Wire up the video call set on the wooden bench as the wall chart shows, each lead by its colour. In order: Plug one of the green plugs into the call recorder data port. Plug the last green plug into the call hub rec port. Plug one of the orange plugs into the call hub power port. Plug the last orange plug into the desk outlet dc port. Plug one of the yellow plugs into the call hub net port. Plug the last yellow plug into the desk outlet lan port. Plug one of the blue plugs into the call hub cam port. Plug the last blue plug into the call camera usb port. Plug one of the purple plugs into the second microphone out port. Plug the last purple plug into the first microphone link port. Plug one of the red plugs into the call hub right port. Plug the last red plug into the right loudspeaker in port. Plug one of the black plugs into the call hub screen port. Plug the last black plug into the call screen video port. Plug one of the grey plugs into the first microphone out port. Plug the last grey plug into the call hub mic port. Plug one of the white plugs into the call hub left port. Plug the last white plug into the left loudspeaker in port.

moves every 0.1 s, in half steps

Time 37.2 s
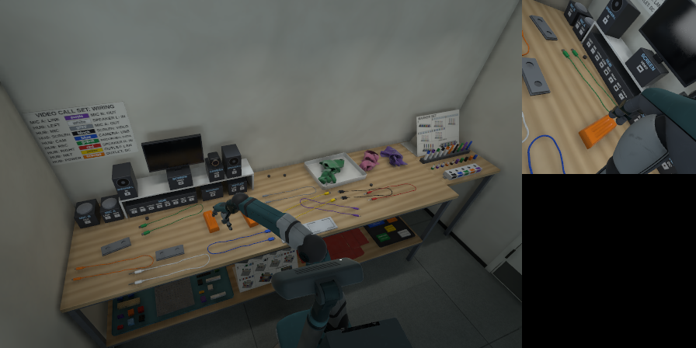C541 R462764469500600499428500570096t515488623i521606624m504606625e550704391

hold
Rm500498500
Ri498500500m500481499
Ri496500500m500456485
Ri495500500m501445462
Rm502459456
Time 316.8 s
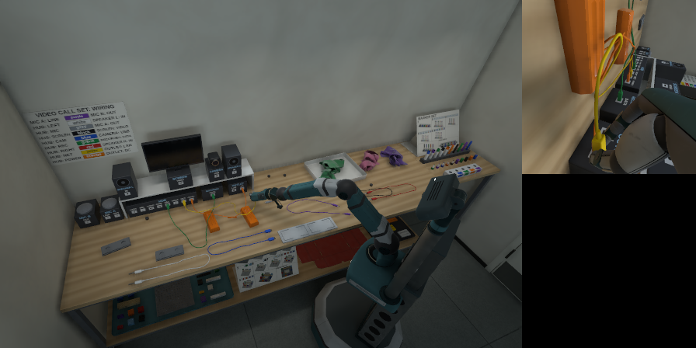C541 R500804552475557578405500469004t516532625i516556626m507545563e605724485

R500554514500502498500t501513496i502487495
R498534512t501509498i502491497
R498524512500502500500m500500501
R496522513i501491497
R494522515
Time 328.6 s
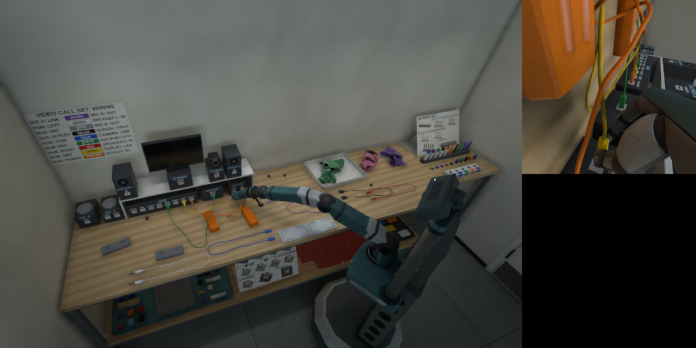C541 R472808558472557577406500466001t512535624i516556624m507545562e589753491

Rt504513496i502488495
R501500496
hold
hold
hold
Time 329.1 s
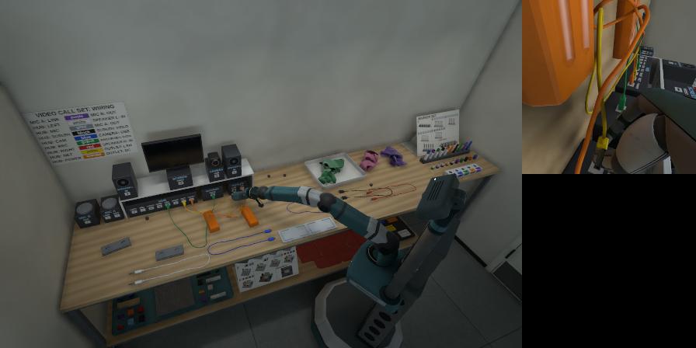C541 R472808557472557577406500466001t513535624i516556624m507545562e589751490

R500500502
hold
hold
hold
Rt504513495
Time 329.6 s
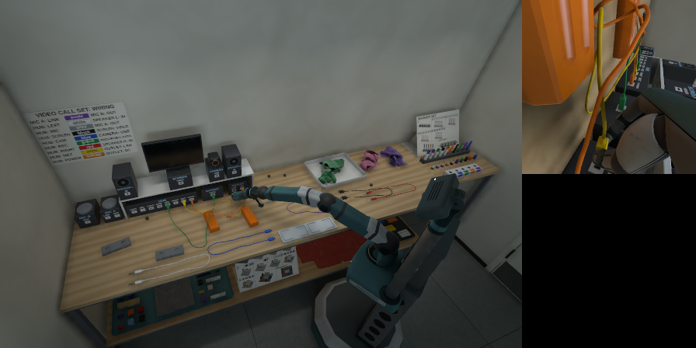C541 R472808558472557577406500466002t514534624i516557625m507545562e589751490

hold
R502500502500500502500
R502500502501502506500
R503500504502502512500
R503500504502502514500
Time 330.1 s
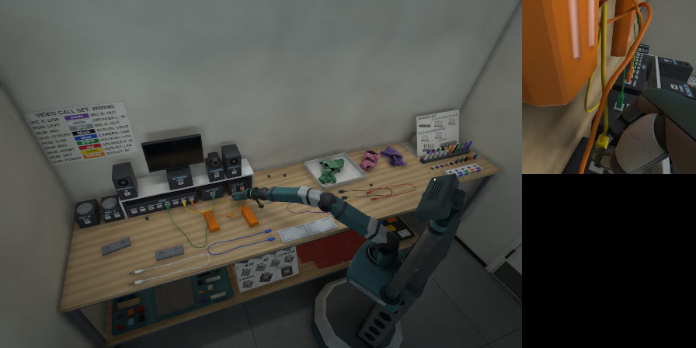C541 R472808558469555578406494467001t516535623i516556625m507545562e589750490

R503500504502502516500
R503500504502502516500
R503502504502502514500
R503502504502502514500
R505502503502502516500t500513496i502486495
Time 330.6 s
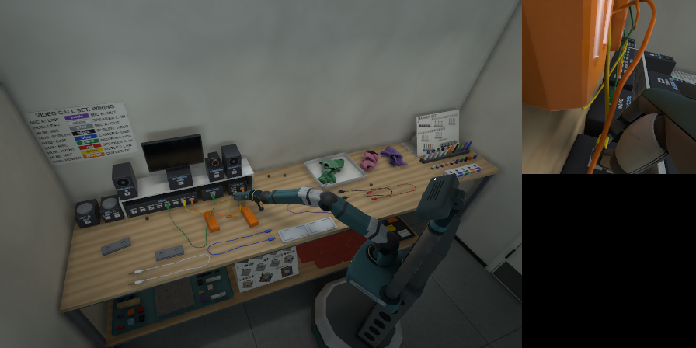C541 R473808559465549579407484468001t516535623i516556625m507545562e590749491

R505502503502502516500
R503500504502502514500
R499500506
R499500508
R497500509
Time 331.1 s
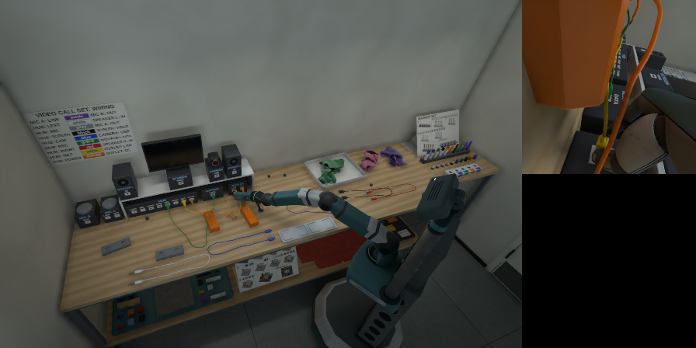C541 R473808560462545581408476470001t515535623i516557625m507545562e590750491

R497498507
R497498507500500500500
R497500509
R495502509
R495502509
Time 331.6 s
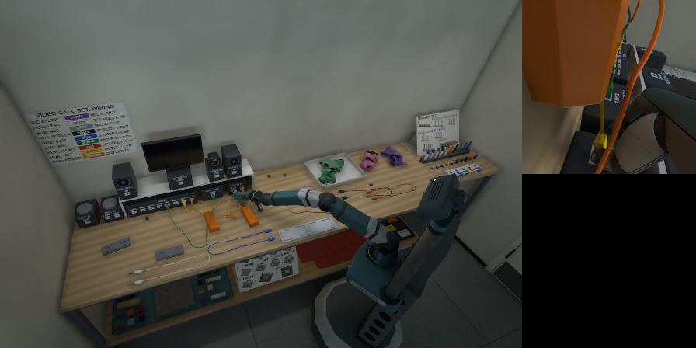C541 R472808561462545581408476470002t516534624i516556625m507545562e590751492

R495500509
hold
R499500508
hold
hold
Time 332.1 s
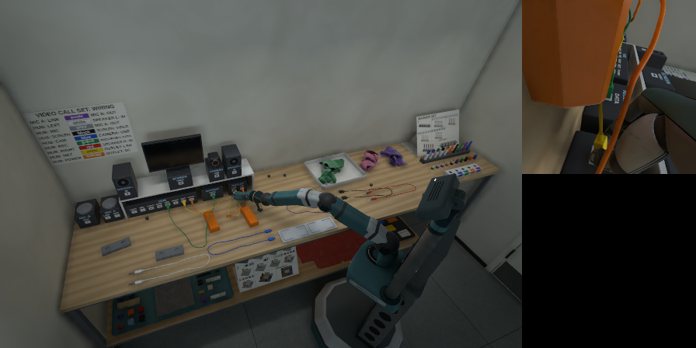C541 R472808561462545581408476470003t517533624i516557625m507545562e589752492

R502500502
R504500497
R505500493
R504500489
R500500488500498500500
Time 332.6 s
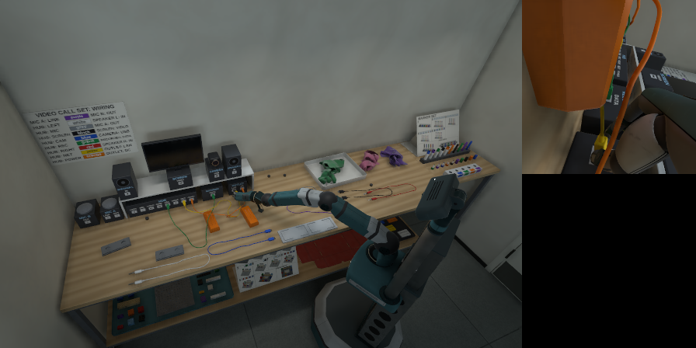C541 R473808560461545580408476469003t516533624i516557625m507545562e590750491

R499498494
hold
hold
Rt500514495i503486494
hold
